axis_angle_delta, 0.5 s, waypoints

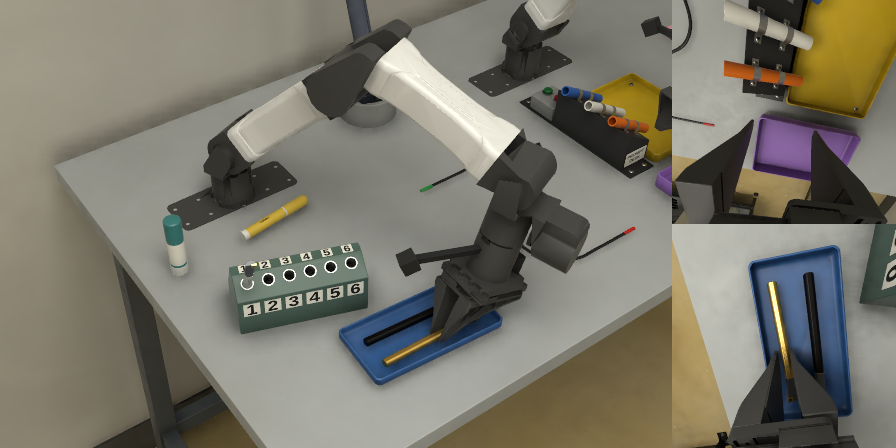R 473 -226 20, -1 -31 -95, -100 2 0, 15. L 397 292 102, -9 -6 -99, 0 100 -6, 75. Camera 1081 -802 959, -61 42 -67, 57 82 -1

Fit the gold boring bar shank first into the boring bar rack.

right position: 0.0 0.0 -0.3; rotation: 0.26 -0.18 -0.95 0.2; gripper: 0.1
left position: 0.0 0.0 0.0
